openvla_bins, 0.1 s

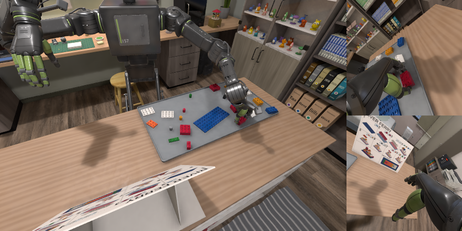R -400 -139 517, -1 70 71, 17 70 -69, 96, tips 15 -12 123, 21 106 124, 4 106 125, -13 107 122, -28 104 102. L 336 18 785, -1 71 71, -83 38 -39, 42, tips 15 -19 124, 23 -76 125, 6 -76 125, -10 -40 62, -21 -39 55. Base. Camera 1390, 1 -70 -71

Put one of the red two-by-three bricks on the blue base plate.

128 128 128 128 128 128 255 128 128 128 128 128 128 128 128 128 128 128 128 128 128 128 128 125 125 128 128 128 72 128 128 128 128 128 128 128 128 128 128 128 127 128 128 127 128 128 128
